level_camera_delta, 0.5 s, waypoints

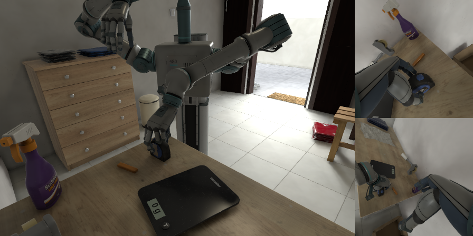R -174 74 721, 0 100 0, -15 0 -99, 93, tips 15 -10 122, 21 103 119, 4 105 123, -13 105 119, -28 101 98. L -79 375 595, 1 100 1, 67 -1 74, 52, tips 15 -14 122, 23 -81 123, 7 -81 123, -8 -31 75, -18 -32 68. Camera 429, -2 43 90, 100 4 0

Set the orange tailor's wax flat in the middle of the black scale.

R500500500 L460446476499491501499t500500500i501499500m500500500r500499502l501500503
